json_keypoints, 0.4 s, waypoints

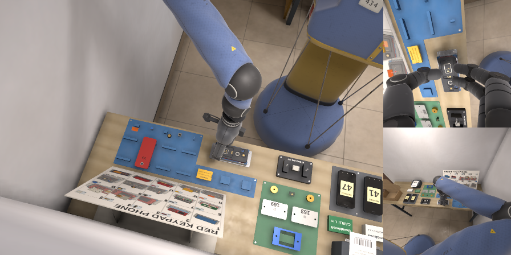R 681 -285 69, 13 0 -99, -99 0 -13, 20, tips 0 -21 159, 15 21 160, -15 21 160. Base. Camera 1007 -214 1012, -33 -20 -92, -46 89 -3
{"arm": {"points": [666.2, -284.7, 187.6, 701.3, -284.6, 71.1, 661.5, -284.7, 66.1], "thumb": [0.0, -21.5, 158.5], "index": [15.2, 21.3, 159.9], "middle": [-15.2, 21.0, 160.2]}, "base": [0.0, 0.0, 0.000]}

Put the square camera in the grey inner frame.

{"arm": {"points": [652.1, -329.1, 192.8, 703.0, -340.5, 83.2, 671.8, -325.8, 73.1], "thumb": [0.0, -19.2, 157.4], "index": [15.2, 16.4, 159.3], "middle": [-15.2, 16.5, 159.1]}}
